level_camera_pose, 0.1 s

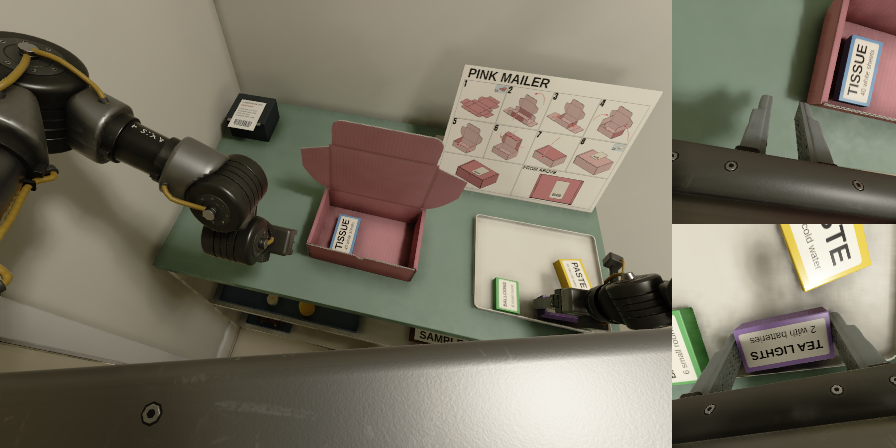R 494 708 192, 4 97 22, 99 0 -16, 81. L -120 600 313, 12 88 47, 97 0 -25, 24. Base. Camera 731, 0 87 49, 100 0 0
R623677298504597522599500484081 L470650328512588547597500475024 B500500500

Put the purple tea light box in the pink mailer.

R623675298504597522599500484080
